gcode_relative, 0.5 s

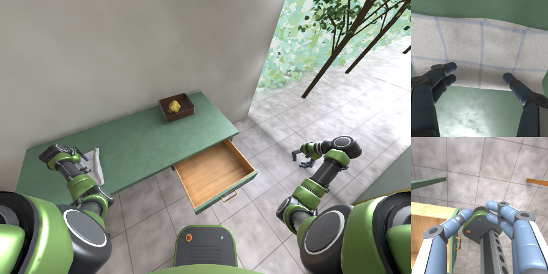R 472 -518 949, 1 0 -100, -71 -70 -1, 22, tips 0 -20 146, 12 19 147, -12 19 147. L 489 723 868, -1 -1 -100, 85 53 -2, 78, tips 0 49 146, 12 -45 147, -12 -47 147. Base. Head 0 52. Camera 109 1 1636, 61 0 -79, 0 -100 0

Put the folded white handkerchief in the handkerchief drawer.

T1 G91 G1 X0.0 Y0.0 Z0.0 A0.0 B0.0 C0.0 S21.8
T2 G91 G1 X1.2 Y-0.6 Z-22.8 A0.1 B-0.1 C0.0 S62.7
T2 M100 (thumb) 0.0 -5.8 0.0
T2 M100 (index) 0.0 7.0 0.0
T2 M100 (middle) 0.0 6.8 0.0
